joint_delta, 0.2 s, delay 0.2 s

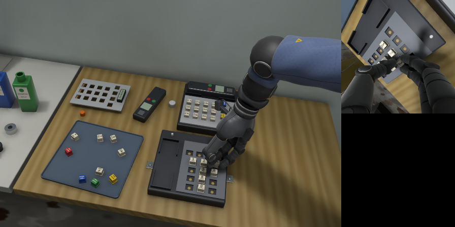R joints 120 42 -129 115 -57 27 -156, 648 -211 62, -19 20 -96, 70 -66 -28, 8, tips 0 -16 176, 15 15 178, -15 15 178. Torso joints 577. Base. Camera 63 -184 806, 69 13 -71, 25 -97 6

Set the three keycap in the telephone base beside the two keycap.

R499500499497500500497504t500497501i500503500m500502500 B500500500
